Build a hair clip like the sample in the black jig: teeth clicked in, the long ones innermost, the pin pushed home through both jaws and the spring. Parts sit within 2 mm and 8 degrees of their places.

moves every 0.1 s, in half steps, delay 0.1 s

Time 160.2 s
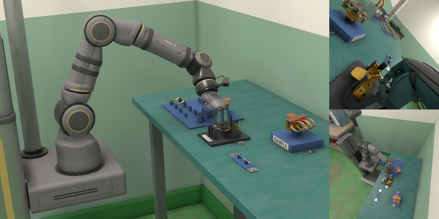C519 R536642620507598483525481405000t515531590i516545592m506536558e453568640

R503502496
R501502496
R501502496
hold
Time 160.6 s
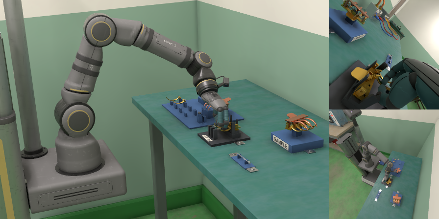C519 R536642620507598483525481405000t515532590i516545592m506536558e453569640

R502502500
hold
hold
hold
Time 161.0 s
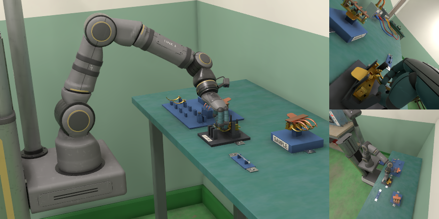C519 R536643620507598483525481405000t515531590i516545592m506536558e454569640

R500500500498500489500
R500502500493500480500
R498504500493500474500
R500506502491500474500
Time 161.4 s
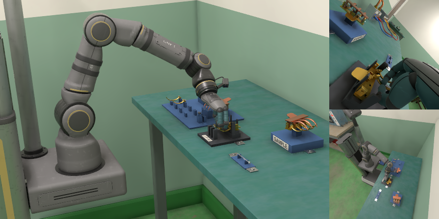C519 R536643620512598481524479405000t515531590i516545592m506536558e453568640

R500504500493500480500
hold
Rt500501500i500499500
Rt500499500i500501500
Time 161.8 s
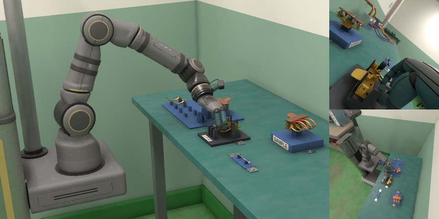C519 R537643620524594477521472406000t515532590i516545592m506536558e451568641

R500500500t500498500
Rt500498500i500502500
Rt500497500i500503500
Rt500496500i499504500
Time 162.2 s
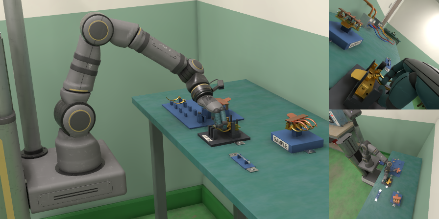C519 R537643620524594477521472406000t515530590i516547592m506536558e451568641

Rt500498500
hold
Ri500502500m500500502
Rm500500503
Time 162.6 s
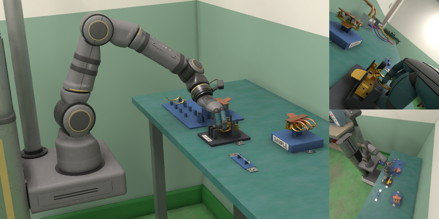C519 R537643620524594477521472406003t515527590i515550592m506536558e451568641

R500496498m500500503
R500490498m499500502
R500484498m499500502
R500476500
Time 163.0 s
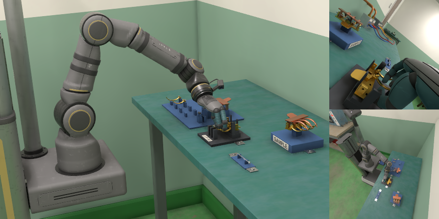C519 R537642620524594477521472406004t515527590i515552592m505536561e450568640

R499466506502500500500
R493458517
R481462547504500501500
R467472579504500501500
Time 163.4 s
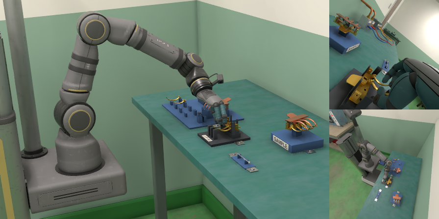C519 R536637622524595478521473406004t515527590i515552592m505536562e447566639

R455486608504498501500
R449494621504498501500
R446500626504500503500
R443500628506500503500
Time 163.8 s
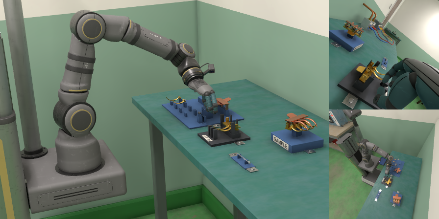C519 R530634636524595480522475406004t515527590i515552592m505536562e445566641

R443500628
R443500628504500501500
R445500628504500501500
R446500626506500501500
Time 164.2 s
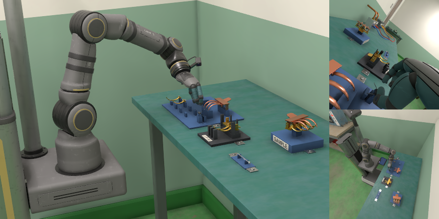C519 R521634658523596482522477405004t515527590i515552592m505536562e445567645

R446500626
R446500626506498503500
R446500626
R446504622504498503500
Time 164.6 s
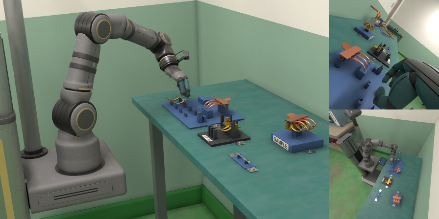C519 R513634679523596484522479405004t515527590i515552592m505536562e448569653

R454518605504500501500
R464536581506500501500
R479546549
R490544522506498501500
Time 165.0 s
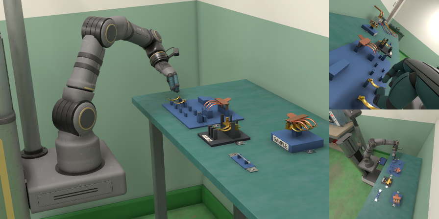C519 R505637698522597486523481404004t515527590i515552592m505536562e451575662

R497530506
hold
R502504498
hold
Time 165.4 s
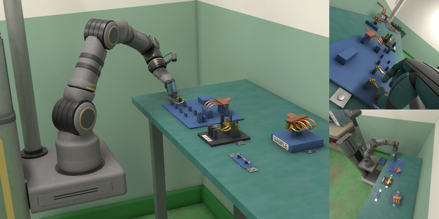C519 R503643701522597489524484404004t515527590i515552592m505536562e451576665

hold
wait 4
R502508498
R502514498500498502500
R504518499
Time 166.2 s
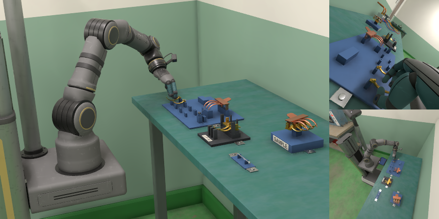C519 R504644701522597489524484404004t515527590i515552592m505536562e452576665

R504514499
R502510498500498500500
hold
hold
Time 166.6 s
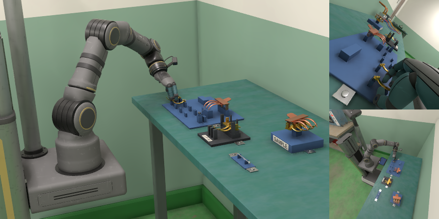C519 R504646701521597489525484405004t515527590i515552592m505536562e452577665

hold
Rt500502500i500497499
Rt500504500i500494499
R502498500
Rt500503500i501495500
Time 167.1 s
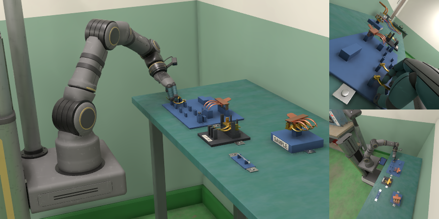C519 R504646701522597489525484405000t515529590i515548592m505536562e452577665

Rt500503500i501495500
Rt500499500i500499500
Rt500500499i500499498m500500499
Rm500500498
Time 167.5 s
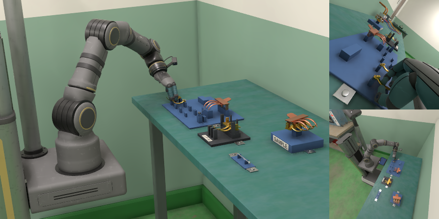C519 R504646701522597489525484405000t514530591i516546592m505536562e452577665

Rt500503499i500497499m500500497
R500496498
R500488498m500500498
R500470498500500502500t501502499m500500498
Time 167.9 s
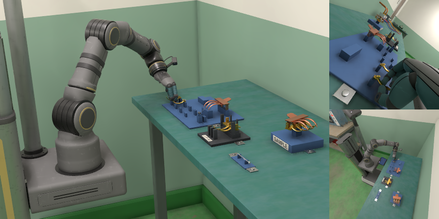C519 R504646701522597489525484405000t514531590i516545592m505536559e452577665

R503454496499500504500
R513442476497500506500m500501499
R524442450497500506500
R538458416497500506500
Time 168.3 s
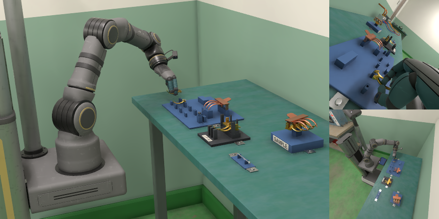C519 R505637698519597488526483405000t515531590i516545592m505537558e451574662

R547476393497500506500
R553492378495500507500
R555498372
R555500370497502507500
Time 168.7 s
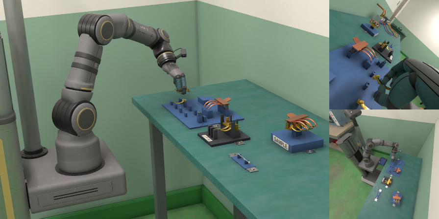C519 R513635680516598486527482405000t515531590i516545592m505537558e448570653

R555498370497502506500
R555498370497500506500
R555500372497500506500
R555500372495500505500
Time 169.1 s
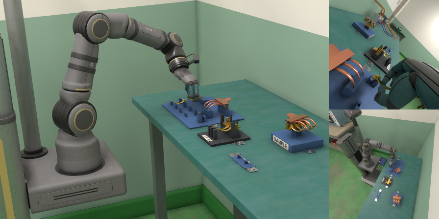C519 R520634661513598485527482405000t515531590i516545592m505537558e447568647

R554500374495500505500
R550498383495500505500
R544498396497500506500
R536500419497500506500
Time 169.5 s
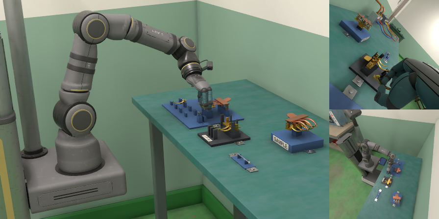C519 R529634638509598482527480406000t515531590i516545592m505537558e447567642

R528500440497500506500
R517500465
hold
hold
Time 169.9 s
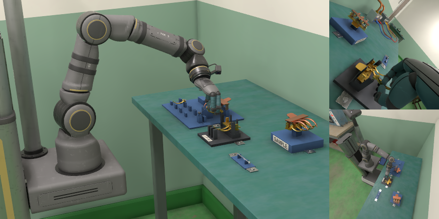C519 R532635630506598481528480406000t515531590i516545592m505537558e449567641

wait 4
R500500502
hold
hold
hold
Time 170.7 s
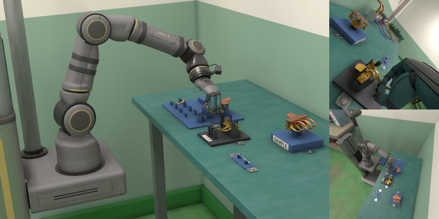C519 R532635631506598481528480406000t515531590i516545592m505537558e449567641

hold
R507502487496498499500
R511506474493496497500
R515518464491494494500
R515530466491492494500
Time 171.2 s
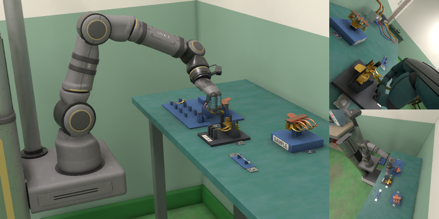C519 R533635628508597479529477407000t515531590i516545592m505537558e449567641

R511536476493494497500
R507532487494496497500
R503522494
R500514498
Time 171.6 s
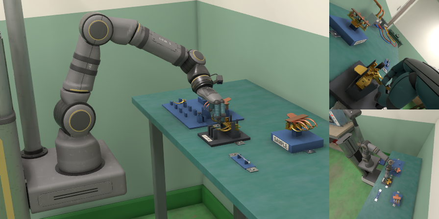C519 R535640624510596475531473409000t515531590i516545592m505537558e451568641

R500508500
hold
hold
hold
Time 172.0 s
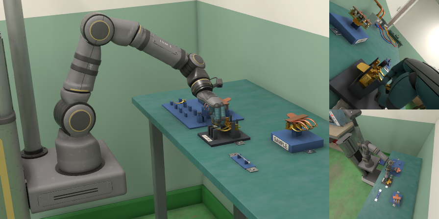C519 R535642624511596475531472409000t515531590i516545592m505537558e451568642

R502500498
R504500499
R507502497
hold
R503502496t500502500i501497498
hold
